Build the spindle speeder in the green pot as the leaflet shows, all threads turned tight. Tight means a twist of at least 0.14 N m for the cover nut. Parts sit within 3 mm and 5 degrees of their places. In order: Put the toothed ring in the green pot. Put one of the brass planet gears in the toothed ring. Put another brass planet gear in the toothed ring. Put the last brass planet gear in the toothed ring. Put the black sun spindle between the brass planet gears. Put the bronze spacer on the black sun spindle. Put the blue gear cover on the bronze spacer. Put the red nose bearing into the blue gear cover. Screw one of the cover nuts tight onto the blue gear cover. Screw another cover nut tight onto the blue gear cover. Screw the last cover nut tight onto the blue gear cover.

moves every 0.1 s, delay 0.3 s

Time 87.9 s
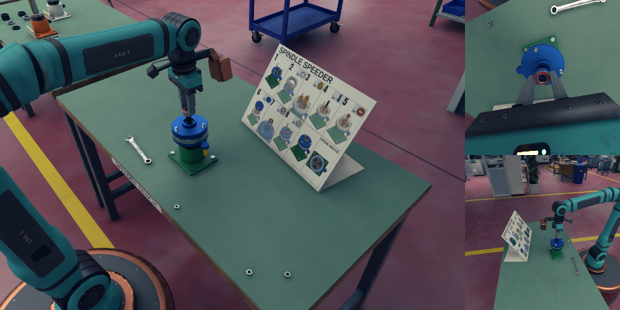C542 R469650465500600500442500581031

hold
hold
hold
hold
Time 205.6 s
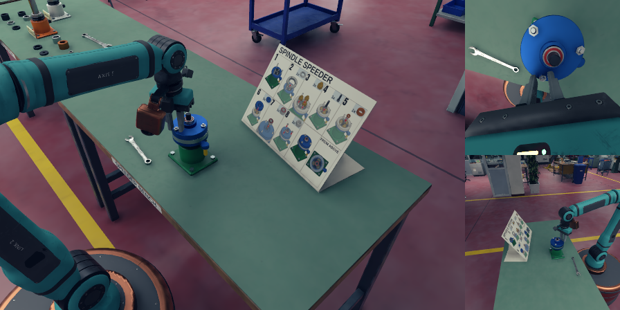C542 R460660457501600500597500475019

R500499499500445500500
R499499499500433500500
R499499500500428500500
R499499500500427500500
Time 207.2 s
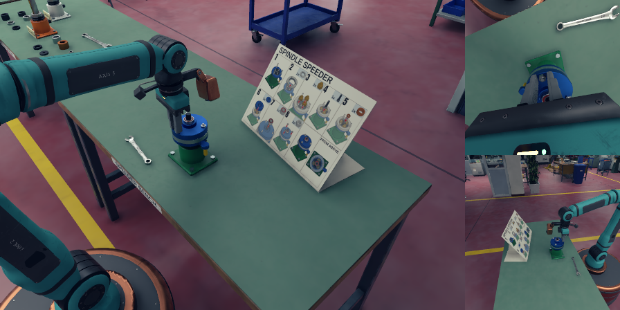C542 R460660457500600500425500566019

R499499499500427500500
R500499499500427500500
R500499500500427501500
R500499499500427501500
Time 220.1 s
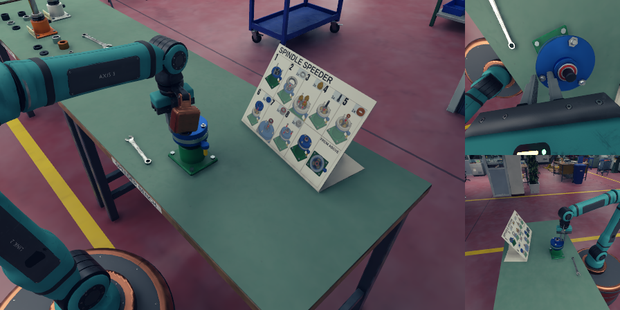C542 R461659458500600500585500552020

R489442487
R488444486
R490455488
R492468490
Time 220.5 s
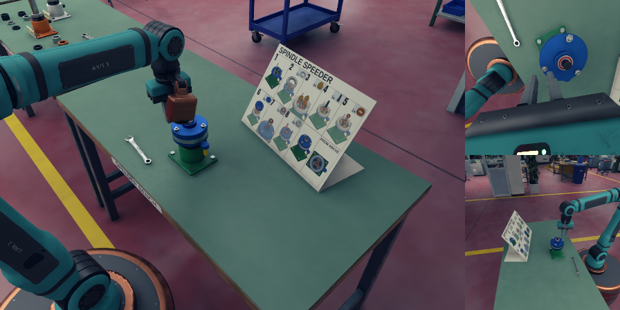C542 R459646455500600500585500552020

R495481494
hold
hold
hold
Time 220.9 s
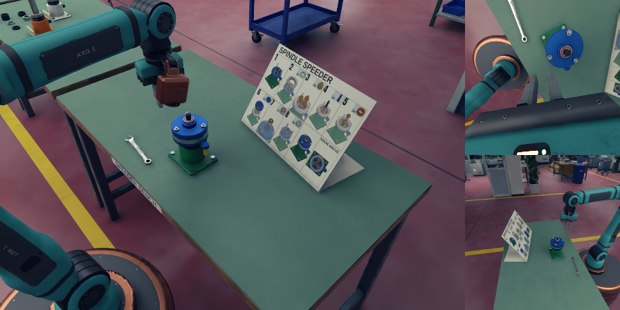C542 R456634452500600500585500552020

hold
hold
hold
hold
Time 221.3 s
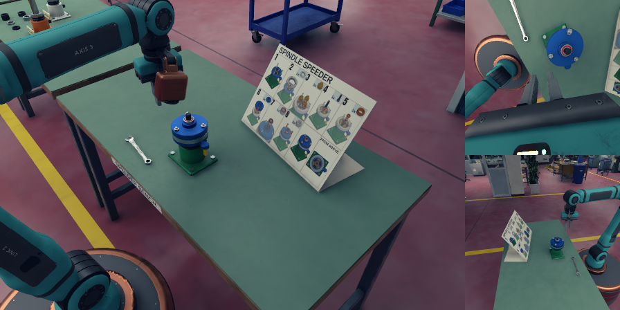C542 R456633452500600500585500552020

hold
hold
hold
hold
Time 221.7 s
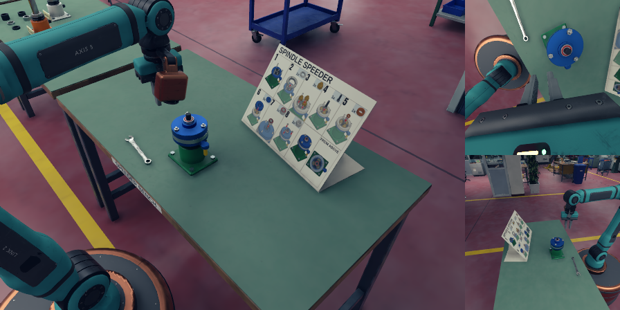C542 R456633452500600500585500552020

hold
hold
hold
hold
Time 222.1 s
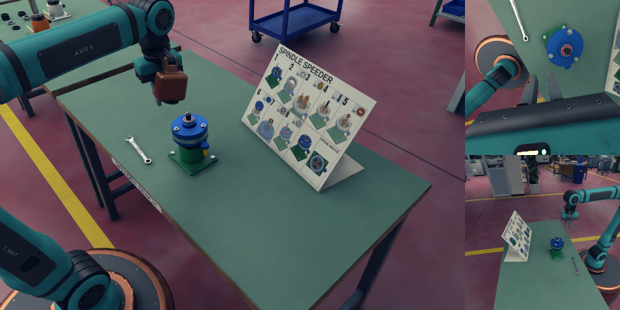C542 R456633452500600500585500552020

done
